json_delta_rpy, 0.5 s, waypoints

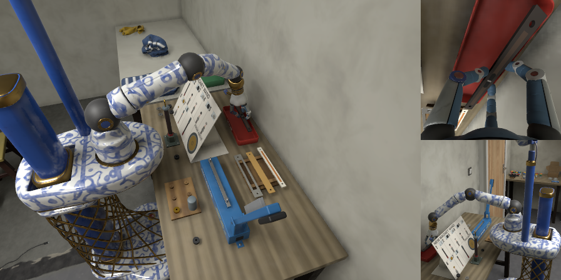R 664 224 830, 18 -1 -98, 98 -7 18, 40, tips 0 -13 146, 30 19 148, -30 19 148. Base. Camera 219 -726 1642, 20 70 -69, 95 -30 -2

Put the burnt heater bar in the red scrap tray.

{"arm": {"position": {"x": 2.3, "y": -1.2, "z": -43.9}, "rotation": {"roll": -0.5, "pitch": 0.2, "yaw": 0.1}, "grip": 0.18, "thumb": {"thumb_x": 0.0, "thumb_y": 5.7, "thumb_z": -2.6}, "index": {"index_x": -2.4, "index_y": -3.9, "index_z": -0.7}, "middle": {"middle_x": 2.9, "middle_y": -4.1, "middle_z": -0.8}}}
